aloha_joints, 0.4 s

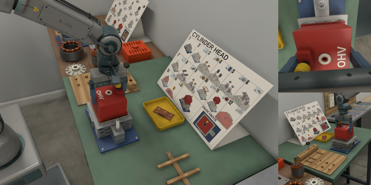R joints -4 9 -21 115 5 59 81, 446 -101 937, -3 3 -100, -98 18 3, 97. Torso joints 401. Base. Camera 188 -606 1454, 46 59 -66, 81 -58 5
[-0.065, 0.157, -0.367, 2.005, 0.092, 1.026, 1.407, 0.89, 0.401, 0.000, 0.000, 0.000]

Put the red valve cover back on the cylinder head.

[-0.066, 0.158, -0.366, 2.012, 0.093, 1.016, 1.408, 0.76, 0.401, 0.000, 0.000, 0.000]
